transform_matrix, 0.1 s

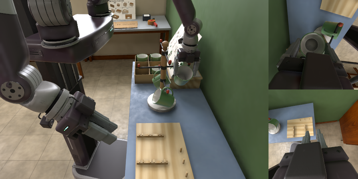R 312 -440 352, 68 17 -71, 25 -97 0, 26. L 513 76 247, -3 2 -100, -97 -23 3, 86. Base. Camera 446 -699 686, -20 79 -58, 97 22 -4
right matrix: 0.689 0.254 0.678 0.312 0.185 -0.967 0.175 -0.440 0.700 0.005 -0.714 0.352; gripper: 0.026
left matrix: 0.234 -0.972 -0.032 0.513 -0.972 -0.235 0.016 0.076 -0.023 0.027 -0.999 0.247; gripper: 0.086
base: 0.000 0.000 0.000

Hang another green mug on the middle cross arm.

right matrix: 0.688 0.255 0.679 0.312 0.186 -0.967 0.175 -0.440 0.701 0.006 -0.713 0.352
left matrix: 0.231 -0.971 -0.064 0.509 -0.952 -0.239 0.193 0.079 -0.202 0.016 -0.979 0.232; gripper: 0.060
